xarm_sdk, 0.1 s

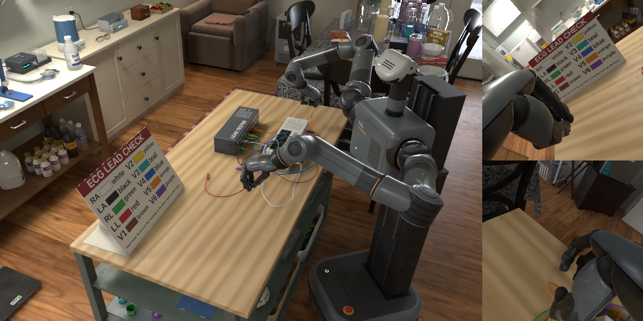R 93 -615 117, -3 -21 -98, -90 42 -7, 11, tips 17 27 108, 26 66 109, 6 44 75, -13 40 67. L 613 141 292, 17 -10 -98, -84 51 -19, 0, tips 15 -42 121, 24 -52 125, 6 -51 125, -13 -51 121. Base. Camera 924 1176 1129, -21 -79 -57, -97 26 0
right.set_servo_cartesian([93.1, -614.7, 116.7, -176.2, -11.9, -116.0])
right.set_gripper_position(99)
right.move_thumb(17.4, 27.2, 107.5)
right.move_index(25.7, 66.0, 108.7)
right.move_middle(5.6, 43.9, 74.6)
right.move_ring(-13.1, 40.1, 66.7)
left.set_servo_cartesian([613.0, 141.3, 292.5, -168.8, 0.0, -121.2])
left.set_gripper_position(0)
left.move_thumb(15.2, -42.0, 121.2)
left.move_index(23.9, -51.5, 125.2)
left.move_middle(5.6, -51.4, 124.9)
left.move_ring(-12.9, -51.2, 121.2)
base.move(0.0, 0.0, 0.0)

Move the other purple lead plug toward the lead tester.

right.set_servo_cartesian([92.9, -614.4, 116.9, -176.1, -11.9, -115.9])
right.set_gripper_position(98)
right.move_thumb(17.4, 27.3, 107.5)
right.move_index(25.4, 66.0, 108.7)
right.move_middle(5.6, 43.9, 74.5)
right.move_ring(-13.2, 40.3, 66.5)
left.set_servo_cartesian([612.3, 142.4, 292.4, -168.7, 0.0, -121.2])
left.move_thumb(15.4, -41.8, 121.6)
left.move_index(23.8, -50.2, 124.7)
left.move_middle(5.6, -50.1, 124.1)
left.move_ring(-12.6, -51.0, 121.2)
base.move(0.0, 0.0, 7.3)
